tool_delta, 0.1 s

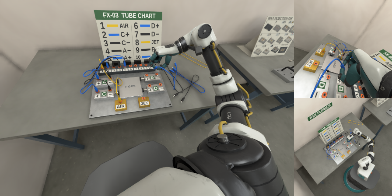R 64 336 399, -35 91 -20, -93 -36 -1, 2, tips 18 34 107, 18 58 108, 6 46 62, -10 43 56, -22 42 50. Base. Head -27 48. Camera 487, 6 84 55, 100 -7 0

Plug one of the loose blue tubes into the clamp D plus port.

R507502517501517526498t501508496i501493496m500500500r500500500l500500500
